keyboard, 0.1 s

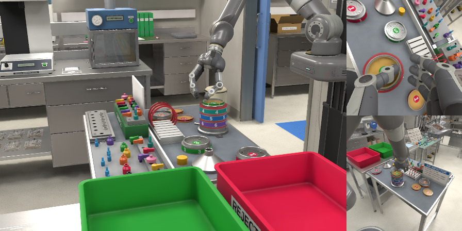R 110 381 1500, -32 82 -49, -95 -22 24, 22, tips 0 -23 176, 30 21 178, 0 22 178, -30 21 178. Base. Camera 539, 0 30 95, 100 1 0

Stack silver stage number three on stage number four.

> a1 r5 s6 i1 z6 thumb 0 -5 0 index 0 4 0 middle 0 4 0 ring 0 5 0
